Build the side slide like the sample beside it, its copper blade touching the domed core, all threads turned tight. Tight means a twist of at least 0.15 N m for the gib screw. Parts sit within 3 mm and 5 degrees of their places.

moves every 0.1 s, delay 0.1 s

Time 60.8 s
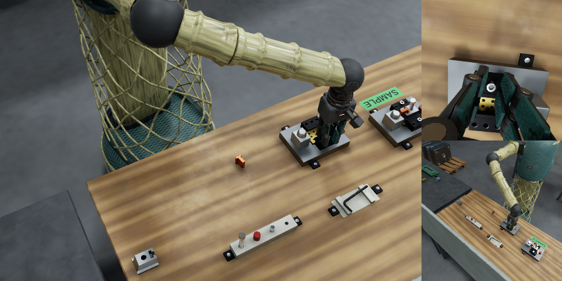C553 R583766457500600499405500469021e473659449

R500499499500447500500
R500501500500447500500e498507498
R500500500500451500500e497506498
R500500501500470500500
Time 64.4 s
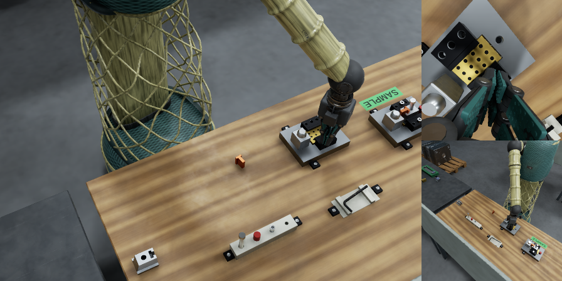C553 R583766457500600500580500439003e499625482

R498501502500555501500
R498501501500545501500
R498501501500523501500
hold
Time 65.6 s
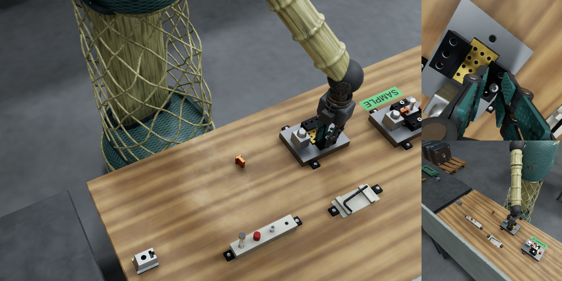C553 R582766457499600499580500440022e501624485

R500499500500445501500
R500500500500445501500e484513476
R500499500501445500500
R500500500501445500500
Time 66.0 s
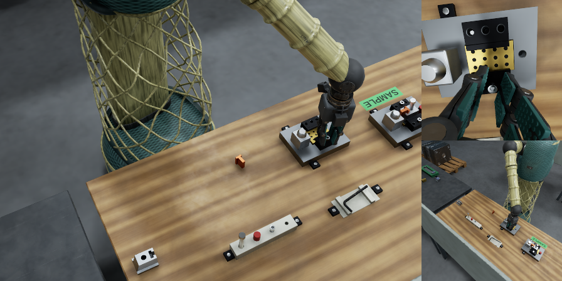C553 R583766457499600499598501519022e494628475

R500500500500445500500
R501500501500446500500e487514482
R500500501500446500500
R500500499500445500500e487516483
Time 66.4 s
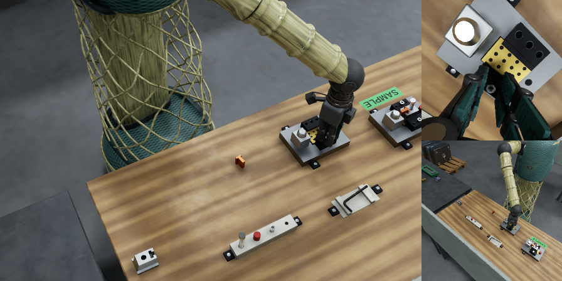C553 R583766457499600500553501585022e488634466

R500500500500445500500
R500499500500445500500
R500500501500445500500e490516487
R500500501500446500500
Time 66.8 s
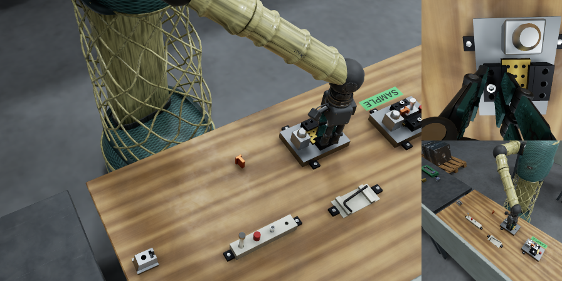C553 R582766457499600500473500596022e483640460

R499500499500447500500e491515489
R500500500500447500500
R500500500500448500500e493513492
R501500501500448500500
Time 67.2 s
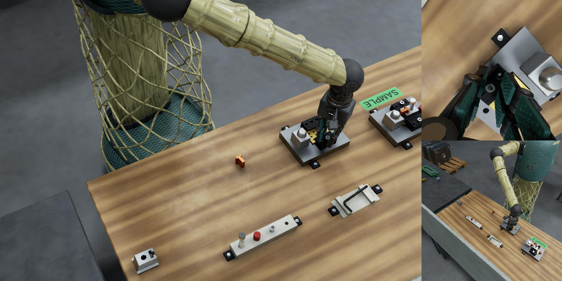C553 R582766457500600500417500556022e479646455

R500500500500448500500e494513493
R499500500500448500500
R499500500499447500500e494511494
R501499501499447500500
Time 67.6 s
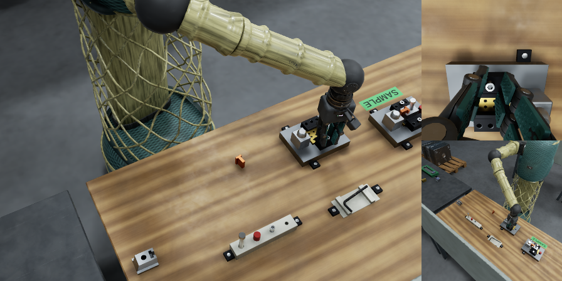C553 R582766457500600500404500471022e476652452

R500500501500448500500e496512495
R500500500500448500500
R500500500500448500500e493519493
R500499500500457500500e492523492
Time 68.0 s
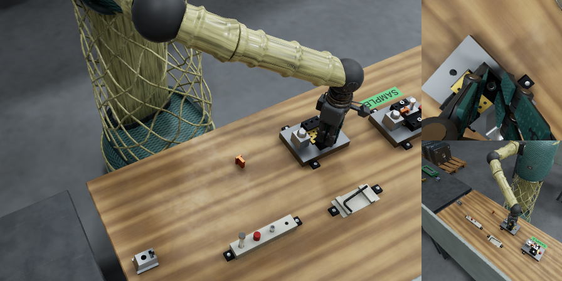C553 R582766457500600500454500411022e474656450

R499501500500478501500
hold
hold
hold
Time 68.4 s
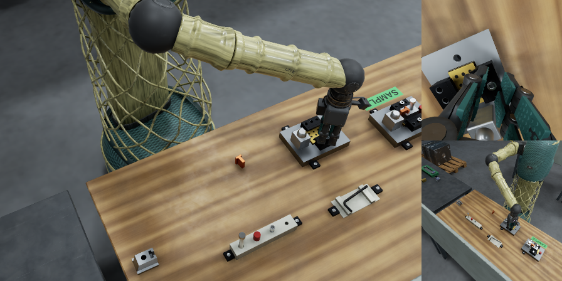C553 R582766457499600500481500402022e472662449

R500500500500504499478
R500500500500512499500
R501500500500528500500e501499501
R501500501500543500500
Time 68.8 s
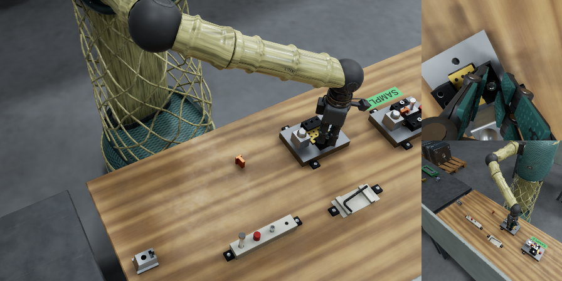C553 R582766457500600500468500405022e472661449

R500500501500551500500e502494502
R500499500500552500500
R499501500500552500500e503492503
R499501501500552500500
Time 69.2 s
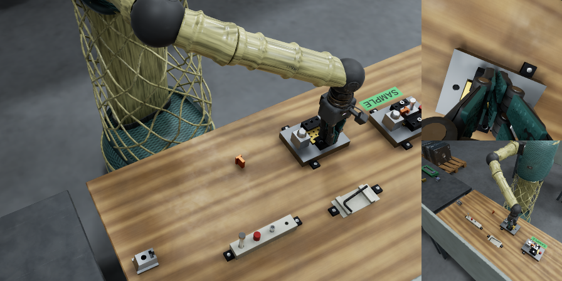C553 R583766457500600500412500453003e473658450

R499501501500553500500e505491504
R499501501500553500500
R499501501500552500500e505493504
R499501501500552500500
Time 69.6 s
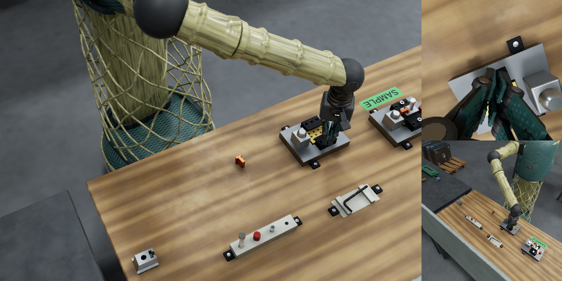C553 R583766457500600499405500530003e475654451

R499501501500552500500e506491505
R499501501500552500500
R499501501501552500500e507490506
R499501501501553500500e506491506
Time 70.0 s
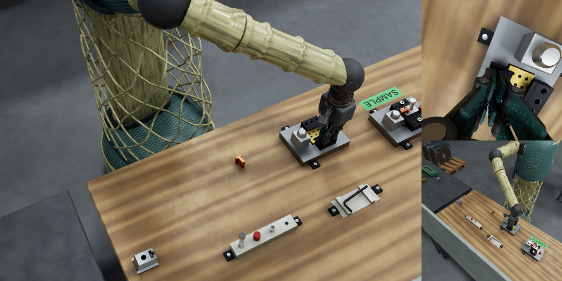C553 R583766457500600499453500589003e477650454

R499501501500553500500
R499501501500552500500e508489508
R499501501500552500500
R499501501500552500500e508488509
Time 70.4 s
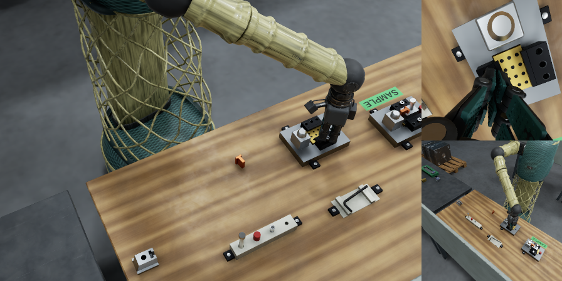C553 R583766457500600500521500598003e480645457

R499501501500552500500
R499501501500552500500e509487511
R499501501500553500500
R499501502500552500500e511487513
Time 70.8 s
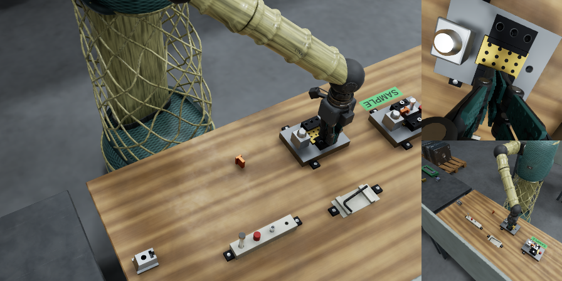C553 R583766457500600500589500546003e484639461

R499501502500552500500
R499501502500552501500
R499501502500552501500e513488517
R499501502500552500500
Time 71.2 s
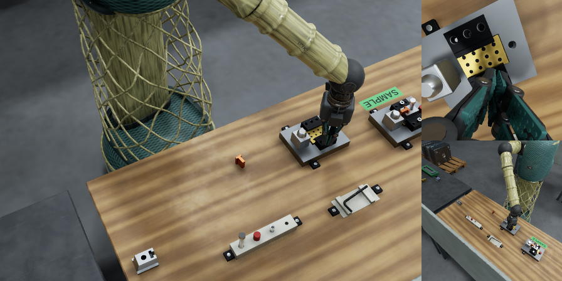C553 R583766457500600500595500469003e489633468

R499501502500553500500
R499502502500553500500e514489520
R499502502500552501500
R499502502500548500500
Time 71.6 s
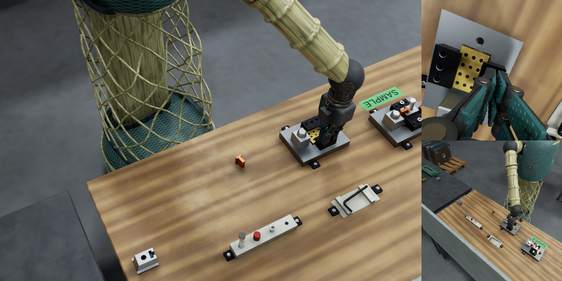C553 R583766457500600500545500411003e494628475

R499502502500530500500
R499501502500511501500
hold
hold
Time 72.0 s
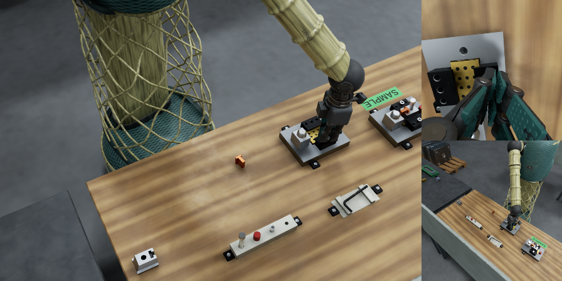C553 R583766457500600500509500400003e498625482

R499501502500495500516e497503495
R499501502500487500500
R499501502501470501500
R500500500500454501500e488510480
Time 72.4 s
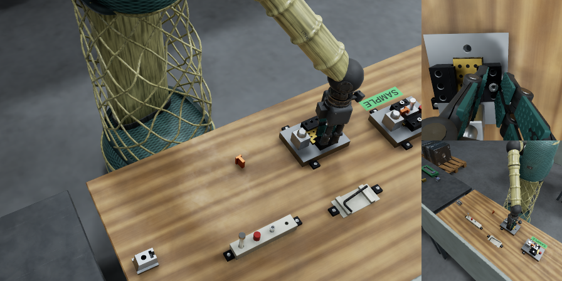C553 R583766457500600500523500403022e497626480

R500500500500447500500
R500499499500445500500
R500499500500445500500e486515479
R501499501500446500500
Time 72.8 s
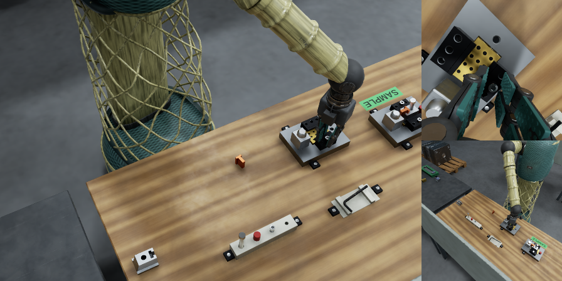C553 R582766457499600500580500440022e492630472

R500500500500446500500e487516481
R500500500500446500500
R500500500500446501500e489516485
R500500500500445501500
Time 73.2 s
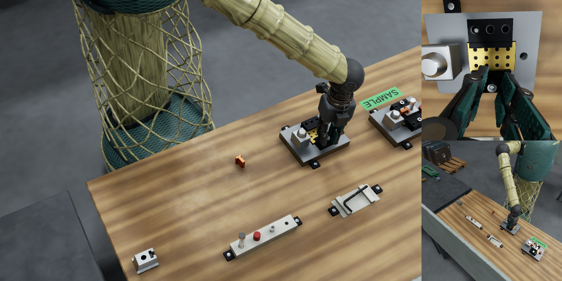C553 R583766457499600500596501527022e486636464

R500500500500445500500e490515487
R500500500500446500500
R500500500500446500500e490514489
R500500501500446500500
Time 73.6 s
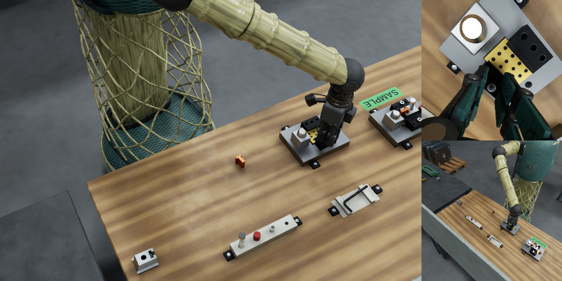C553 R583766457499600499546501589022e482642459

R500500501500446500500e492513491
R500499500500447501500
R500500500500448501500e493513493
R500500500500448500500
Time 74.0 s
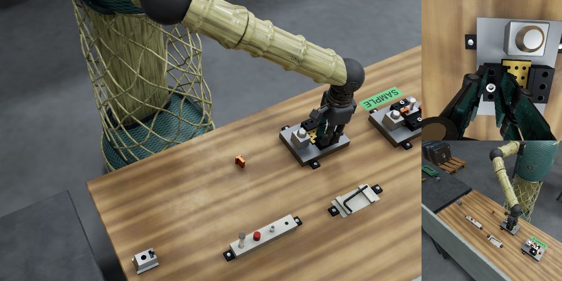C553 R583766457499600500467500594022e479648455

R500501500500448500500e493513493
R500500500500448500500
R500500501500448500500e495510495
R500500501500449500500
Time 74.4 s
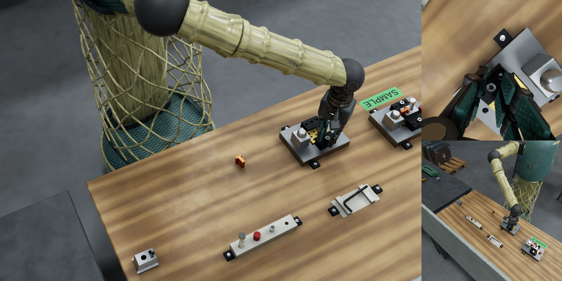C553 R583766457499600500410500544022e476653452

R500500500500462500500e497507497
R500499500500483500500
R500500500500496500500
hold
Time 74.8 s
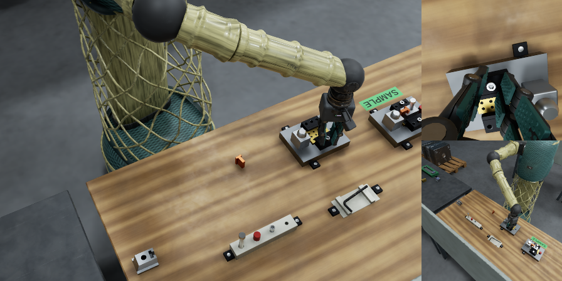C553 R583766457500600500400500501022e474656451

R500500501500500500478
R500500501500503500500
R500500500500508500500
R500500500500521500500e501498501
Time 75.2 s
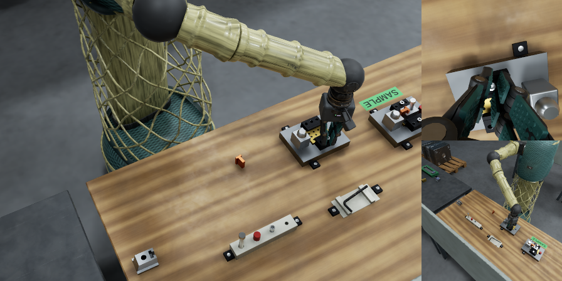C553 R583766457500600500400500504007e475656451

R499500501500538500500
R500501501500549500500e504492504
R500501501500553500500
R500501501500553500500e505491505
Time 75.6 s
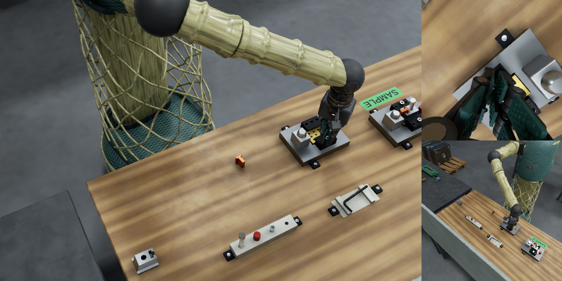C553 R583766457500600500419500558006e476653452

R500501501500553500500
R500502501500553500500e506491506
R499502501500553500500
R499502501500553500500e507488508
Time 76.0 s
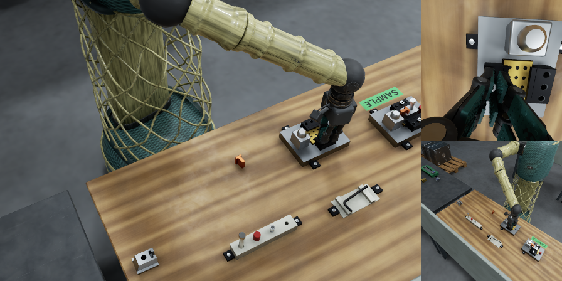C553 R583766457499600500485500599006e478649454

R500502502500552500500
R500502502500552500500e507488509
R500502502500553500500
R499502502500553500500e509488510
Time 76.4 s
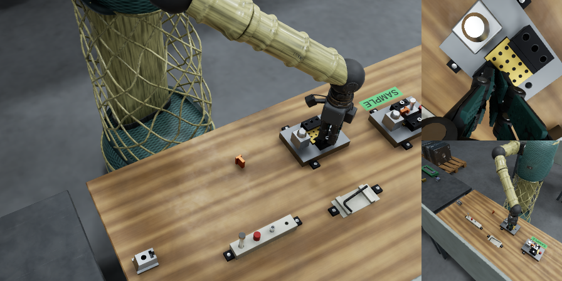C553 R583766457499600500560501580006e482643458

R499502502500552500500
R499502502500538500500
R500502502500518500500
hold
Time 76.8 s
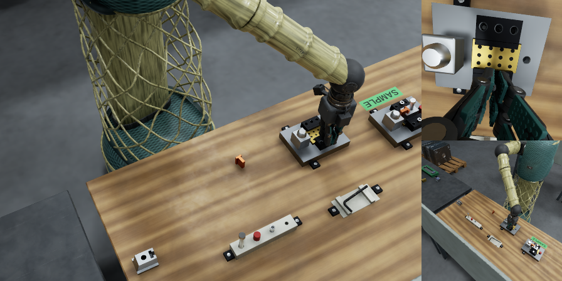C553 R583766457500600500596501528006e485638463

hold
R499502502500522500500e504497504
R499502502500541500500
R500502502500531500500
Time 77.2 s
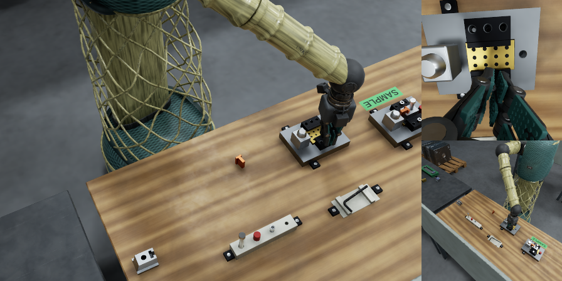C553 R583766457500600499599500513006e486637464

hold
hold
hold
R499502502501523500500e504497505
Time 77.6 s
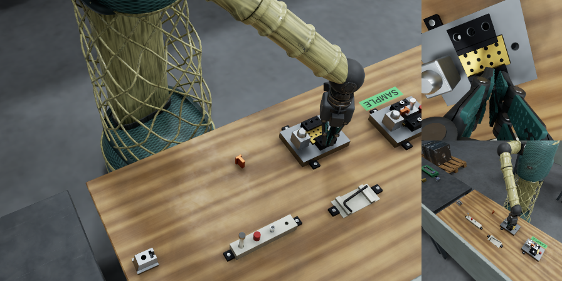C553 R583766457500600499599500486006e488634466

R500502502501542500500
R500502502500531501500
R500502502500512501500
hold
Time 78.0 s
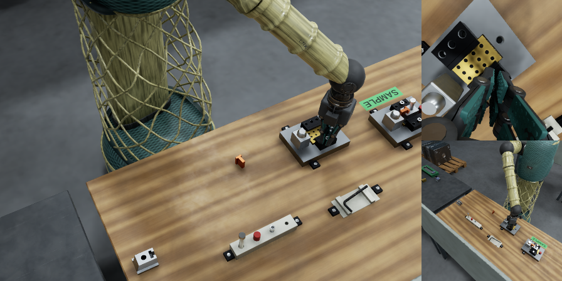C553 R583766457499600500585501447005e491632470

hold
R499502502500521500500e504497505
R499502502500541500500
R500502502500531500500
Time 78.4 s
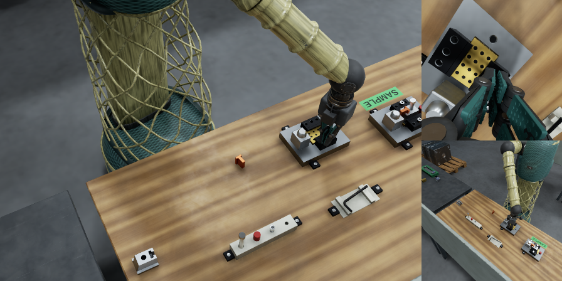C553 R583766457500600500571500429004e492631471

hold
hold
hold
R499502502501523500500e505498506
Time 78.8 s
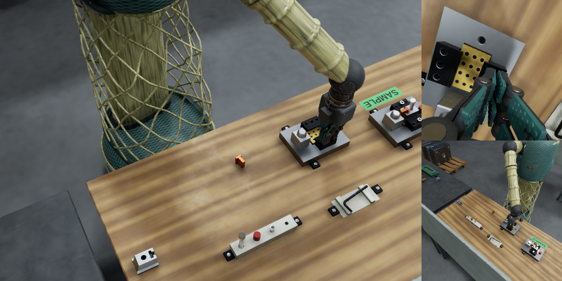C553 R583766457499600499557500418003e494629475

R499502502501543500500
R499502502500532500500
hold
hold
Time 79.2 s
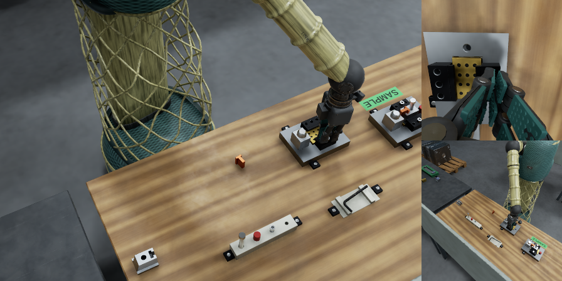C553 R583766457500600500521500402005e497626479

hold
R500502502501501501520
hold
R500502502500501500500
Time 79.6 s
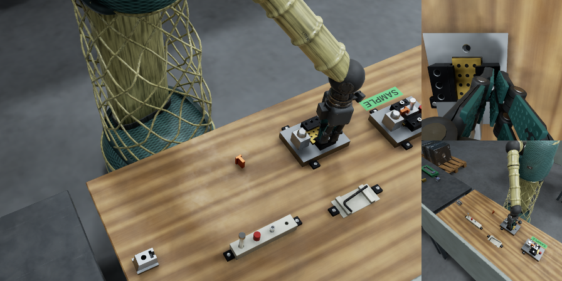C553 R583766457499600500519500402014e497626479

hold
R499496501
R499488500e494493497
R494481490500498500500
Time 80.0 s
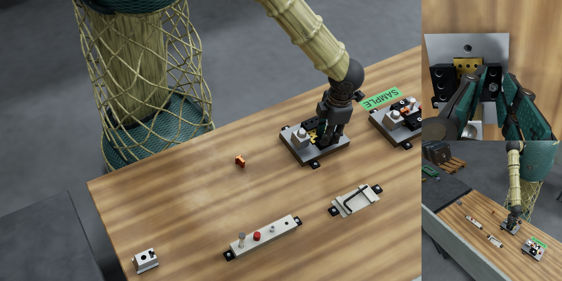C553 R583765457500600500518500402026e497626480

R483479474500496500500
R476482462500495500500
R473488458501495500500e472496474
R473494458501495500500e472501473
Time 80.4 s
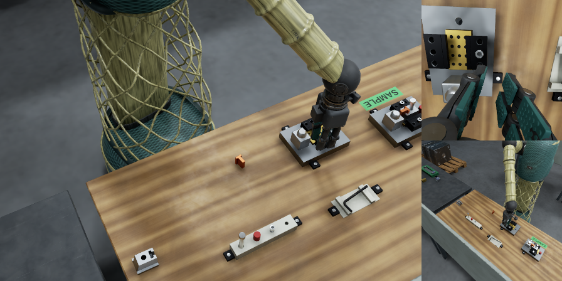C553 R575757445500600499524500403026e490620474

R473496457500495500500e473503475
R472497457500494500500e475504477
R472498457500494500500e475505478
R473500456499495500500e476508478
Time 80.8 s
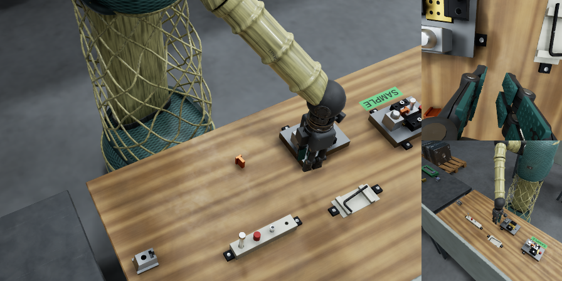C553 R563755426500600501532501405026e477621463

R473502456499495500500e476511479
R473503457500495500500e476512480
R472505457500495500500e478514481
R472507458500495500500e480516482
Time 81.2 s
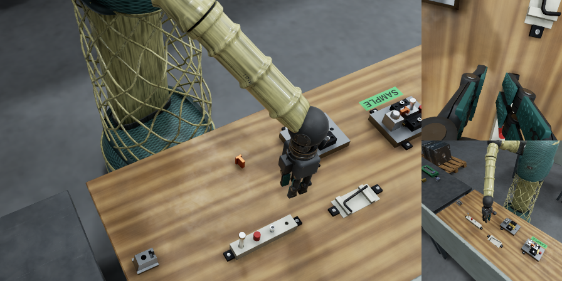C553 R551757407500600500539500408026e467626453

R473510458500495500500e481519483
R478512464499495500500e485519486
R484512474499497500500
R491509486499498501500
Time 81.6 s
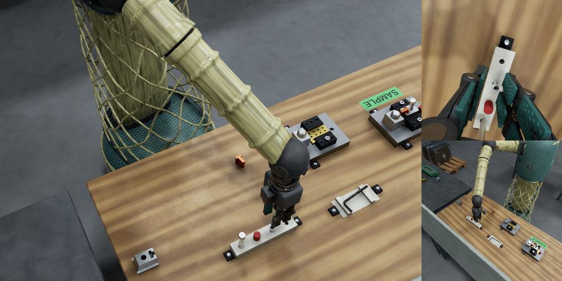C553 R540761390500600501546500411026e458634446

hold
hold
hold
hold
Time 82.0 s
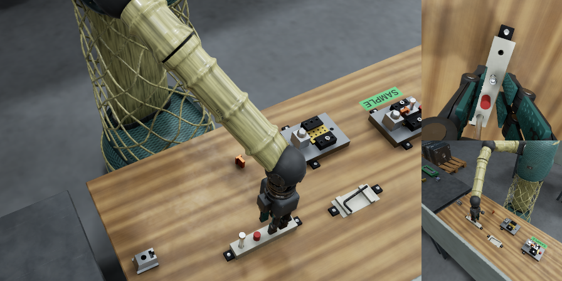C553 R539763388499600500547500412026e457636445

R499508499500500499500
R499516498
R500518499
R501513499
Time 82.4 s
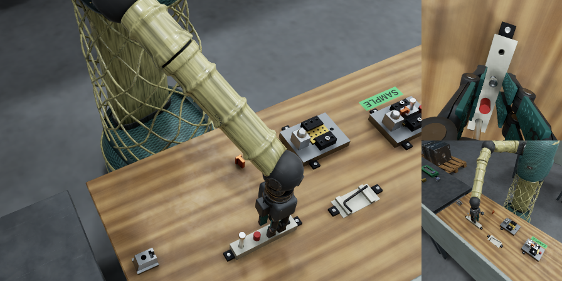C553 R538767387500600500547500412026e458639444

R500507500
hold
hold
hold
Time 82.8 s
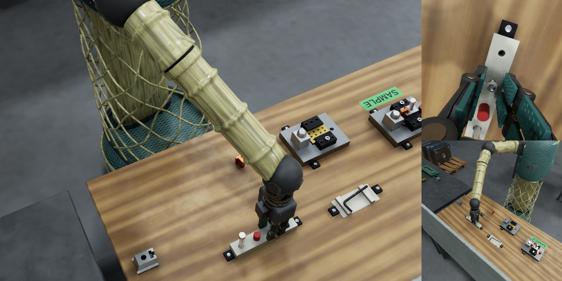C553 R538770387500600500547500412026e459641444

R500500501500500500474
hold
R500499500
hold
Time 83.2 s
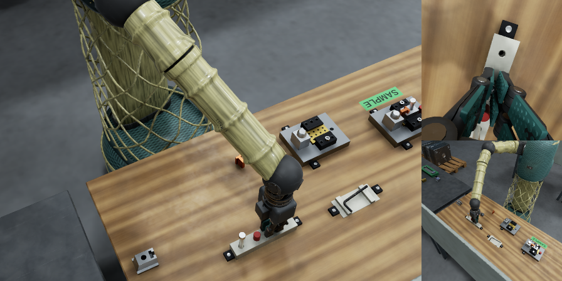C553 R538770387500600500547500412007e459641444

R500498500
R500491501
R501482501e494489500
R502473505500498500500
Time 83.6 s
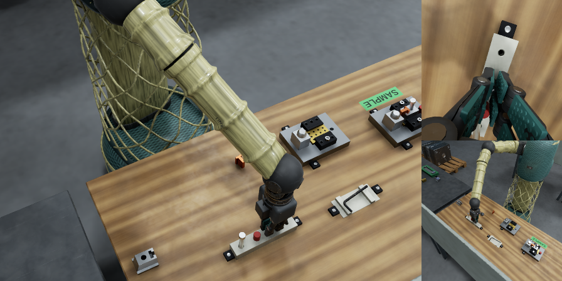C553 R538769387500600500547500412006e458640444

R504468510500495500500
R509469524500490500500
R515473537501486500500e499474509
R518478545501485501500e503477510
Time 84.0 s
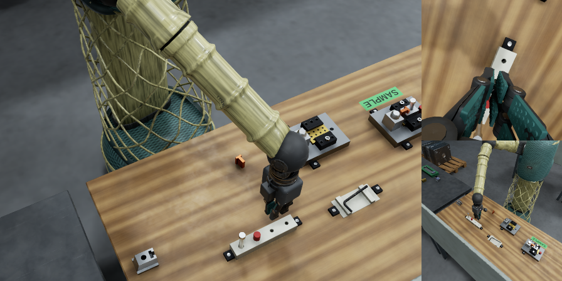C553 R541755395501600500556499417006e456630446

R519483547500485501500e506479511
R520487547500484500500
R519489547501484500500
R520491549501484500500
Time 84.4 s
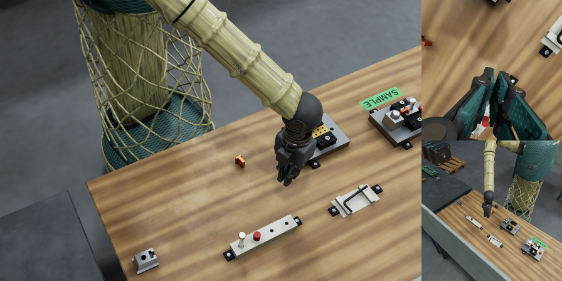C553 R550748415500600500574500433006e458620451

R520493549500485500500e512489512
R520496549500485500500
R519497548501484500500
R519499548501484500500e516495513
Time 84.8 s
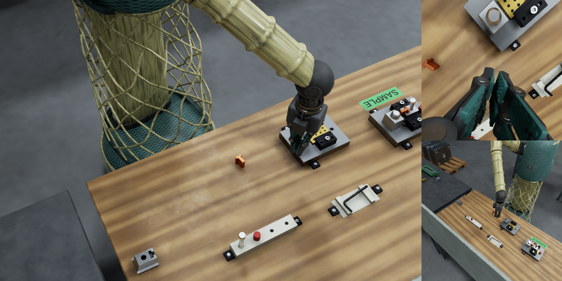C553 R558745436500600500588500452006e464614457

R520502549500485500500e517499512
R520506549500485500500
R520510548500484500500
R519516546501484500500e523509512
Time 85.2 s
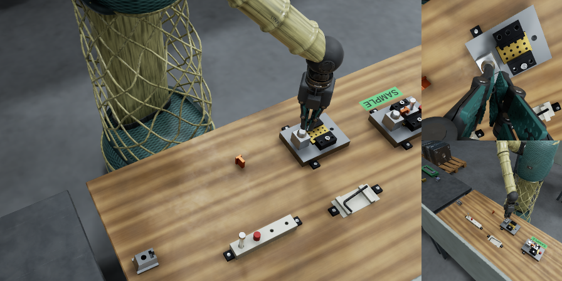C553 R567747457500600500597500474006e472613463

R517521542501485500500e522514509
R512521530500488500500e518514507
R507519519500488500500e512514503
R504510508500474499500e500515492
